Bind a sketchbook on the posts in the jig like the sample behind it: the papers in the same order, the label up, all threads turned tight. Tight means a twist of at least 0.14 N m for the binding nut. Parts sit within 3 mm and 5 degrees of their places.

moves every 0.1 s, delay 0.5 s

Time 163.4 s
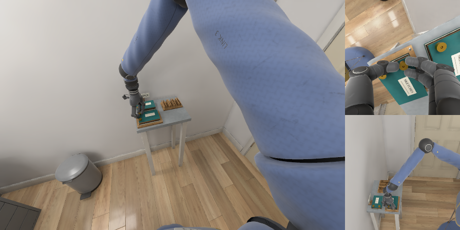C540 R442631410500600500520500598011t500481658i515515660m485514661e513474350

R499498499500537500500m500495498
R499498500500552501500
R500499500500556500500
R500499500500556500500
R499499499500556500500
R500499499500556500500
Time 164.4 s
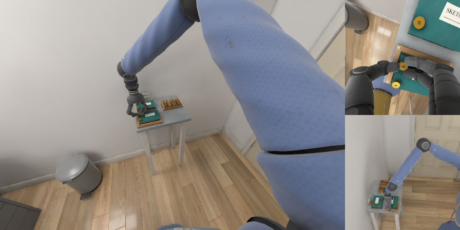C540 R442631411499600500593501537008t500483658i515514660m485513660e526485361

R501499499500554500500e508523511
R501499499500553500500
R501499499500552500500
R501499499500551500500
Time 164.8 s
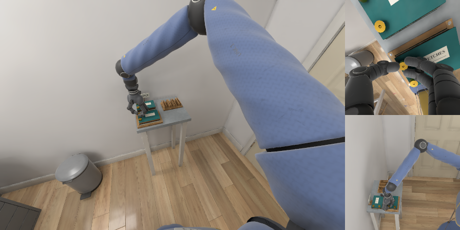C540 R442631411500600500586500449008t500482658i515513660m485513660e532494367

R501499498500551499500e504522508
R501500498500551499500
R500499498500551500500e505521507
R501499498500551500500
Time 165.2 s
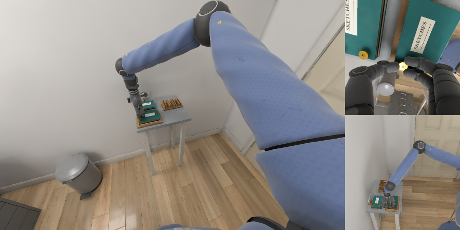C540 R442631411500600500523500403008t500482658i515513660m485513660e537503371

R501499497500551500500
R500500497500551500500e504519505
R500500497500550500500
R500500497500550500500
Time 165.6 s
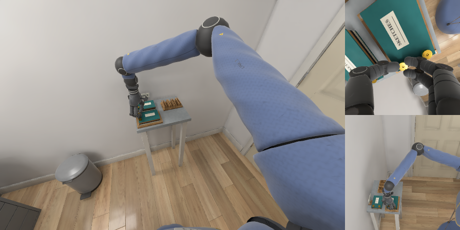C540 R442631411501600500458500409008t500482658i515513660m485513660e540512374

R499499497500549500500
R499500498500549500500e502516503
R499499498501549500500
R499499497501549500500
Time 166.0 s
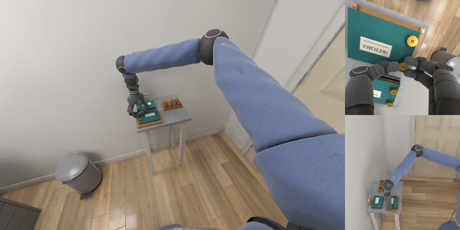C540 R442631411500600499407500464008t500483658i515513660m485514660e542519376

R499500498500548500500
R499500498500536500500e499512502
R499499498500516500500
hold
